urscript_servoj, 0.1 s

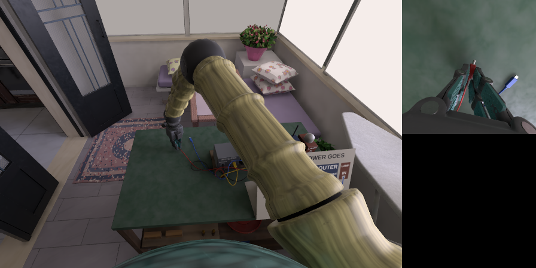R joints 105 -11 7 71 -7 -33 -10, 863 -27 41, 2 0 -100, 48 -88 1, 11. Torso joints 761. Base. Head -12 45. Camera 131 -17 851, 69 -15 -71, -21 -98 0
servoj([1.8383, -0.1920, 0.1248, 1.2366, -0.1306, -0.5846, -0.1703])
rq_move(230)
set_torso([0.761])
set_base([0.000, 0.000, 0.0000])
set_head([-0.2108, 0.7864])

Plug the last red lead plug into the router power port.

servoj([1.9456, -0.1869, 0.1277, 1.4129, -0.1208, -0.4185, -0.1433])
rq_move(243)
set_base([0.000, 0.000, -0.0002])
